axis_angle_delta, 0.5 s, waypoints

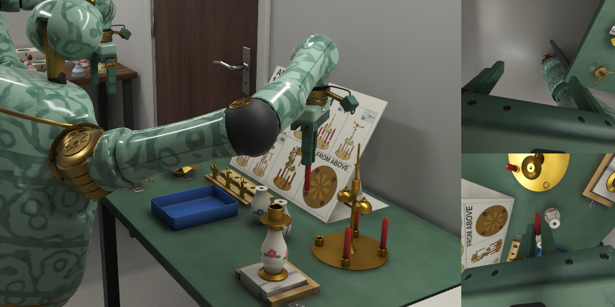R 555 -332 179, 0 1 -100, -84 -54 -1, 11. L 390 366 203, 0 0 -100, 0 -100 0, 110. Base. Camera -239 -1266 636, 51 79 -35, 84 -54 1

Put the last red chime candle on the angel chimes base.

right position: -0.5 -5.6 -4.9; rotation: -0.03 0.00 -1.00 11.0; gripper: 0.0
left position: 0.0 0.0 0.1; rotation: 0.77 -0.64 -0.02 0.1
base: 0.0 0.0 0.0
